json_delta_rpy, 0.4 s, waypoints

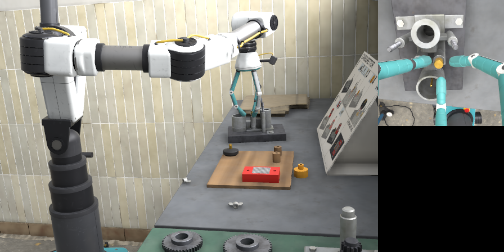R 614 103 90, 1 0 -100, -53 -85 -1, 29, tips 0 -23 200, 17 10 200, -18 11 200. Base. Camera 555 -1408 468, -10 96 -26, 99 8 -7

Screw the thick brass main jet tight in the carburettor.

{"arm": {"position": {"x": 0.5, "y": -16.0, "z": -1.2}, "rotation": {"roll": 0.0, "pitch": 0.4, "yaw": 1.9}, "grip": 0.16, "thumb": {"thumb_x": 0.0, "thumb_y": 2.0, "thumb_z": -0.4}, "index": {"index_x": 0.1, "index_y": 0.1, "index_z": 0.0}, "middle": {"middle_x": -0.1, "middle_y": 0.0, "middle_z": -0.1}}, "base": {"forward": 0.0, "left": -0.1, "turn_left": 0.0}}
